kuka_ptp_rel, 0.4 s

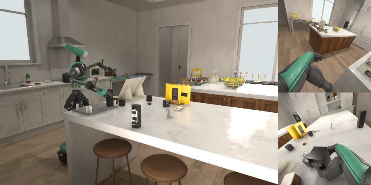R joints 113 122 -114 74 134 -40 -1, 302 -720 131, 63 46 -63, 58 -81 -1, 43, tips 15 17 124, 24 75 125, 6 75 125, -10 43 56, -22 42 51. L joints -21 77 37 129 76 -50 77, 464 270 286, 32 -69 -65, -91 -41 0, 96, tips 15 12 123, 21 -106 124, 4 -106 125, -13 -107 122, -28 -104 102. Torso joints 352. Base. Camera 53 -2603 519, 28 94 -19, 96 -28 0

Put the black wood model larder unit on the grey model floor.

R: PTP_REL {A1 -0.23, A2 0.11, A3 0.30, A4 0.25, A5 -0.13, A6 -0.01, A7 0.21}
R: GRIP(50.5)
R: SET_thumb({thumb_x -0.9, thumb_y -19.7, thumb_z 3.1})
R: SET_index({index_x 1.1, index_y 12.7, index_z 1.2})
R: SET_middle({middle_x 0.2, middle_y 11.7, middle_z 2.2})
L: PTP_REL {A1 -0.01, A2 -0.14, A3 0.07, A4 0.01, A5 0.03, A6 -0.07, A7 -0.12}
